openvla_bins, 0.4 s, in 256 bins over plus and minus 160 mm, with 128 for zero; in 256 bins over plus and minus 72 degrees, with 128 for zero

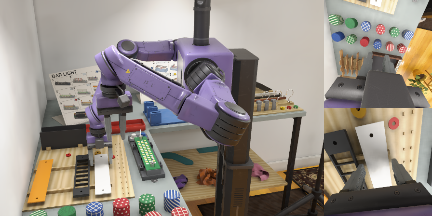R -246 214 1341, 1 93 36, 98 -8 18, 65. L -132 77 945, 0 93 36, 97 -9 23, 28. Base. Camera 1540, -1 -93 -36

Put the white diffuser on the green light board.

128 133 130 128 128 128 177 128 128 128 128 128 128 77 128 128 128
